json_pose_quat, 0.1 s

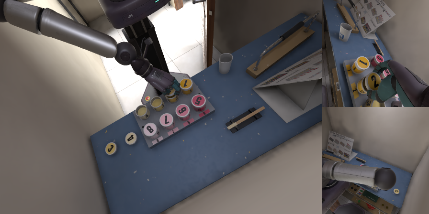R 367 -33 117, 1 0 -100, 78 62 0, 50, tips 15 15 125, 24 80 126, 6 80 125, -10 42 56, -22 41 51. Base. Camera 733 -88 697, -47 -2 -88, 43 87 -25
{"arm": {"position": [0.367, -0.033, 0.117], "rotation": [0.004, 0.434, 0.901, 0.000], "gripper": 0.050, "thumb": [0.015, 0.015, 0.125], "index": [0.024, 0.080, 0.126], "middle": [0.006, 0.080, 0.125], "ring": [-0.010, 0.042, 0.056], "little": [-0.022, 0.041, 0.051]}, "base": [0.000, 0.000, 0.000]}

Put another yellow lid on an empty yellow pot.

{"arm": {"position": [0.366, -0.033, 0.109], "rotation": [0.003, 0.433, 0.901, 0.000], "gripper": 0.035, "thumb": [0.018, 0.047, 0.116], "index": [0.022, 0.064, 0.123], "middle": [0.006, 0.063, 0.121], "ring": [-0.010, 0.042, 0.057], "little": [-0.021, 0.041, 0.051]}}
